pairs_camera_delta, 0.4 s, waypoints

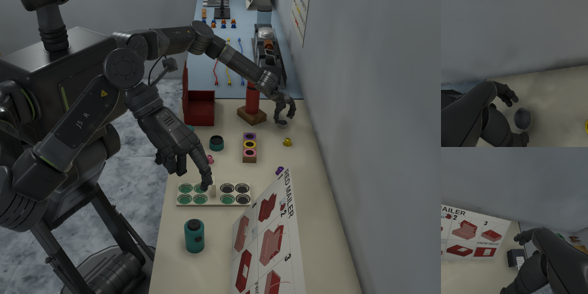R -76 46 790, -1 79 61, 83 35 -44, 96, tips 15 -12 123, 24 105 124, 6 106 125, -10 40 66, -22 39 59. L 264 -122 1685, -1 79 61, -81 36 -47, 57, tips 15 -11 124, 24 -83 126, 6 -83 125, -10 -41 66, -22 -39 60. Base. Camera 1778, 0 -79 -61

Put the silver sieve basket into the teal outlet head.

R: position x=+0 y=+0 z=+0 thumb thumb_x=+0 thumb_y=+0 thumb_z=+0 index index_x=-1 index_y=+0 index_z=+0 middle middle_x=+0 middle_y=+0 middle_z=+0 ring ring_x=+0 ring_y=+0 ring_z=+0 little little_x=+0 little_y=+0 little_z=+0 | L: position x=+0 y=+14 z=+11 rotation rx=+0.0 ry=+0.2 rz=-0.3 grip=-9 thumb thumb_x=+0 thumb_y=-5 thumb_z=+0 index index_x=+0 index_y=+4 index_z=+0 middle middle_x=+0 middle_y=+3 middle_z=+0 ring ring_x=+0 ring_y=+0 ring_z=-1 little little_x=+1 little_y=+0 little_z=-1 | base forward=+0 left=+0 turn_left=+0.0
